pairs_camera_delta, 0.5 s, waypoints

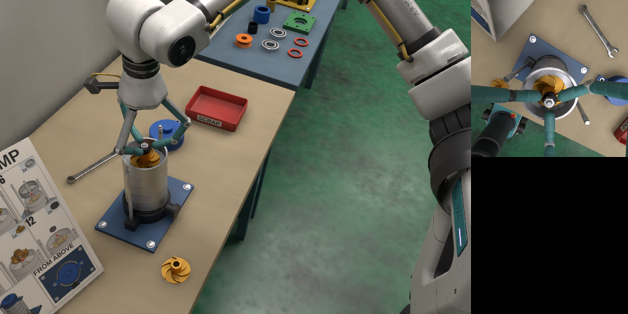R -178 -4 850, -12 69 71, 35 -64 68, 26, tips 0 -19 168, 17 10 168, -17 10 167. Base. Camera 1573, 12 -69 -71

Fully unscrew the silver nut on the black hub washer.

position x=+0 y=+0 z=+0 rotation rx=+0.0 ry=+0.0 rz=+0.1 grip=-12 thumb thumb_x=+0 thumb_y=+7 thumb_z=+0 index index_x=-6 index_y=-3 index_z=+0 middle middle_x=+6 middle_y=-4 middle_z=+0
